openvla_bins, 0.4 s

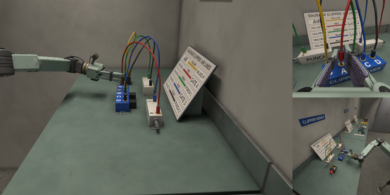R -130 -101 1134, 97 23 -8, -18 43 -88, 14. Base. Camera 452, 2 -93 -38

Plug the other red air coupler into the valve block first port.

139 139 131 113 122 112 1 128 128 128
